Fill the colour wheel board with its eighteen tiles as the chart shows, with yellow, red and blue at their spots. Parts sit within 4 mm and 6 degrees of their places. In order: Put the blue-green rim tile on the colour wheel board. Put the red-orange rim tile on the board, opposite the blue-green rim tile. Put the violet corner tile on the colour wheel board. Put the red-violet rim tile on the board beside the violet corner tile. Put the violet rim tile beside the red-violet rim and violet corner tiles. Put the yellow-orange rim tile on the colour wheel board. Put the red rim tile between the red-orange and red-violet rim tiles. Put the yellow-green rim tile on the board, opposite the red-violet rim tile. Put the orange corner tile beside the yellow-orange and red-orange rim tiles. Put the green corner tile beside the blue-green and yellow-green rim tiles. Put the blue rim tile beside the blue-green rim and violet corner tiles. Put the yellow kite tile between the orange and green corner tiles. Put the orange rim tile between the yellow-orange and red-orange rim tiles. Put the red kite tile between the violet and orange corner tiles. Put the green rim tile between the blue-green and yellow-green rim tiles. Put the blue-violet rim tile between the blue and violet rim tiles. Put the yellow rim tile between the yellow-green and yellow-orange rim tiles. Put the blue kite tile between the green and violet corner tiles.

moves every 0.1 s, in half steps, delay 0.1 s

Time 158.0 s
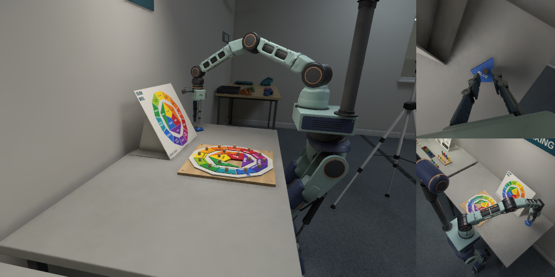C518 R488595640500600500455500589032e557484604

hold
R497516500
R496532499500502500500
R496538499
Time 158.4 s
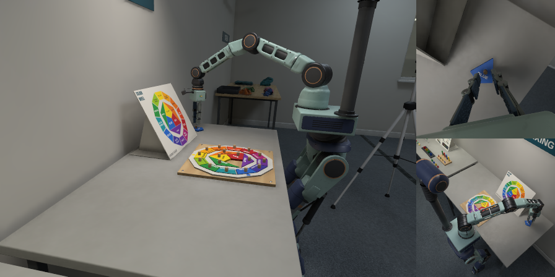C518 R488597640500600500455500589032e557485604

R496532499500502500468
R498518499
hold
hold
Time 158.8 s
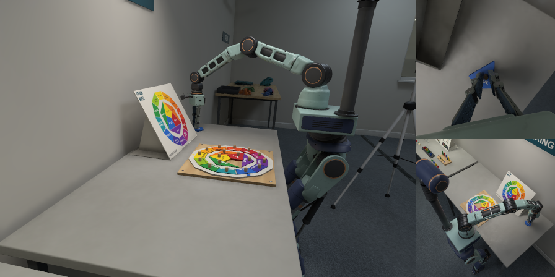C518 R487603640500600500456500590013e555490604

hold
hold
R502494501
R500466500
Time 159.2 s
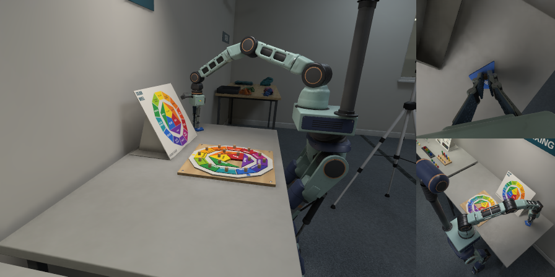C518 R487603640500600500456500590012e555489604

R504436495500498500500
R512428479501486498500
R523438462500472497500
R533458437500460497500
